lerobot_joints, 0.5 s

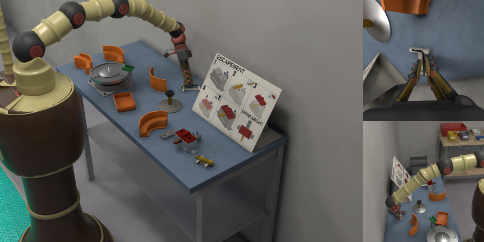R joints -12 71 14 43 -28 60 53, 809 44 29, 0 -42 -91, 43 82 -38, 13. Torso joints 389. Base. Camera -356 -1879 1380, 41 71 -58, 86 -51 -1
{"j1.pos": -11.6, "j2.pos": 70.7, "j3.pos": 14.4, "j4.pos": 43.4, "j5.pos": -28.5, "j6.pos": 59.7, "j7.pos": 53.4, "grip.pos": 10, "t1.pos": 389.4, "forward.pos": 0.0, "left.pos": 0.0, "turn_left.pos": 0.0}

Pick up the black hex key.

{"j1.pos": -11.5, "j2.pos": 70.4, "j3.pos": 14.6, "j4.pos": 43.8, "j5.pos": -28.3, "j6.pos": 59.0, "j7.pos": 53.4, "grip.pos": 0, "t1.pos": 389.5, "forward.pos": 0.1, "left.pos": 0.2, "turn_left.pos": 0.0}
